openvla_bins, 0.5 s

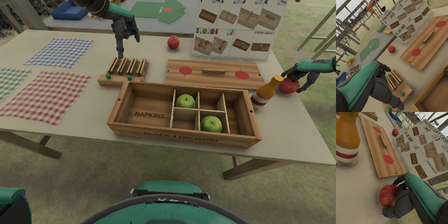R 530 -119 562, 1 55 84, -62 -66 43, 44, tips 15 6 125, 15 86 126, 6 44 65, -10 40 58, -21 40 52. L -131 -225 440, 0 56 83, -39 76 -51, 65, tips 15 7 124, 15 -101 125, 6 -44 74, -10 -40 66, -22 -39 59. Base. Head 3 49. Camera 451, -1 -55 -83

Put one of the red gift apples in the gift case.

128 122 118 128 128 128 80 128 128 128 128 128 128 128 129 128 127 129 127 127 130 126 128 128 128 128 128 128 172 128 128 128 128 128 128 128 128 128 128 128 128 128 128 128 128 128 128 128 128
